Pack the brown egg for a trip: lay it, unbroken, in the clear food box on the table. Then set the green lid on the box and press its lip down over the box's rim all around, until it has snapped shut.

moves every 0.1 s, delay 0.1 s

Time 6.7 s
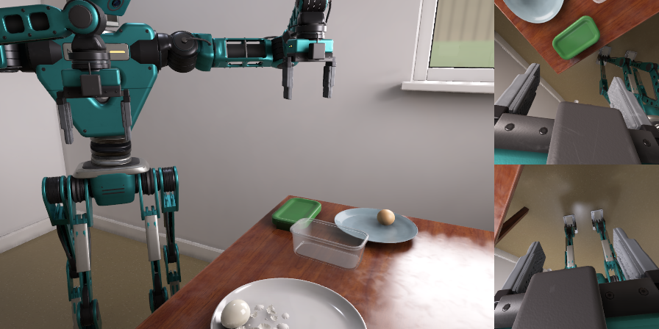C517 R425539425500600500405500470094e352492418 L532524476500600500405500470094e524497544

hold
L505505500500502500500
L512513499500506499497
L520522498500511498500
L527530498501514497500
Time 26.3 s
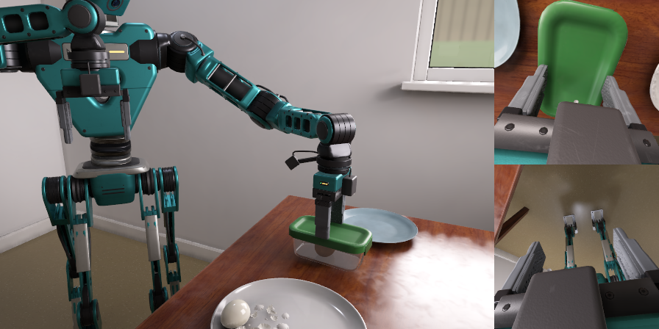C517 R425538426500600500405500470094e352492418 L540589433500600500446500416075e509535499

L500511501
L500511501500500500500
hold
hold
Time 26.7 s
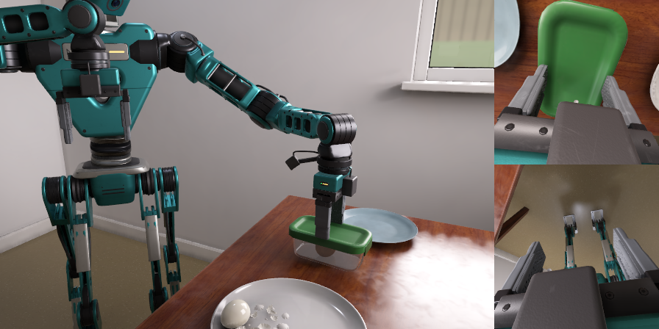C517 R425538426500600500405500470094e352492418 L540589433500600500446500416075e509535499

L500501501
L500490501
L498473503
L495460506500500500509
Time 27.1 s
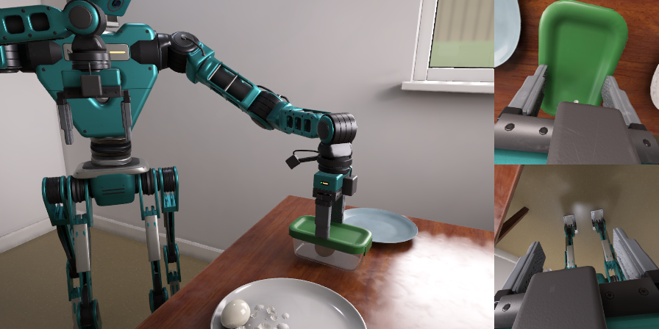C517 R425539425500600500405500470094e352492418 L540584433500600500446500416075e511534501

L489461512
L483465518500500500516e511494523
L480470521e512493526
L480474521500500500504e513488525
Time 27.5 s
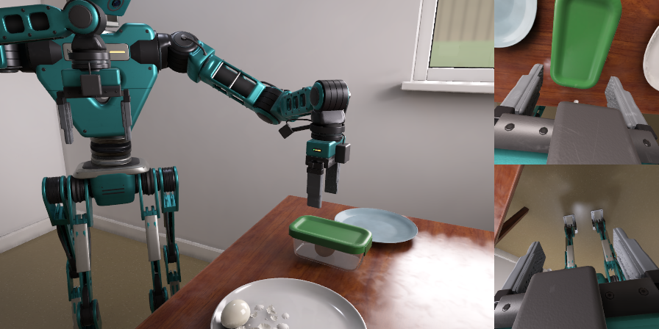C517 R425538426500600500405500470094e352492418 L533568440501600500446500416091e515531510

L484481517e511487520
L489487512e509486514
L494494506
hold
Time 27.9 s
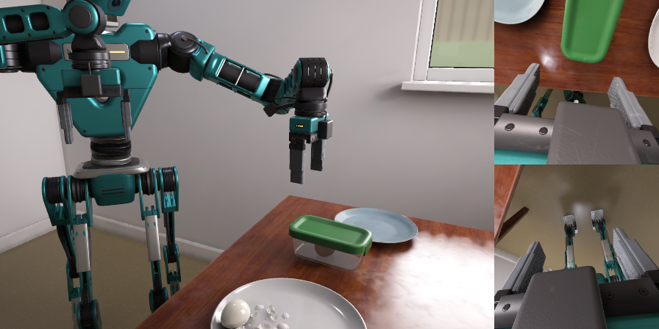C517 R425538426500600500405500470094e352492418 L528562446501600500446500416094e519526516

hold
hold
hold
hold
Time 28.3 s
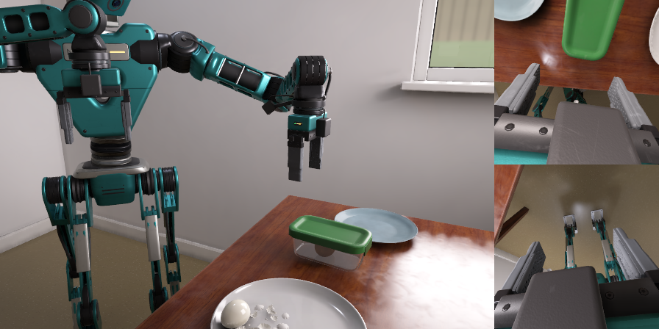C517 R425538426500600500405500470094e352492418 L528562446500600500446500416094e519526516

hold
hold
hold
hold
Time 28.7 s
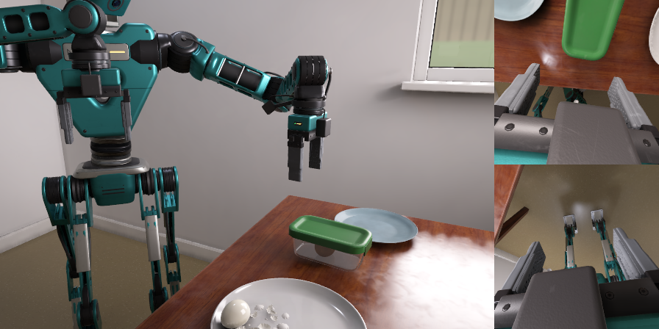C517 R425538426500600500405500470094e352492418 L528562445500600500446500416094e519526516

hold
hold
hold
hold
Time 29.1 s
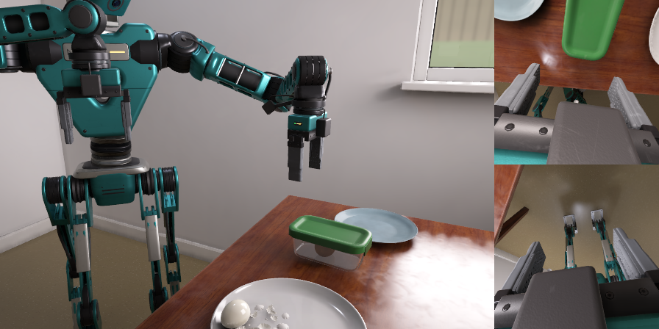C517 R425539426500600500405500470094e352492418 L528562445500600500446500416094e519526516

done
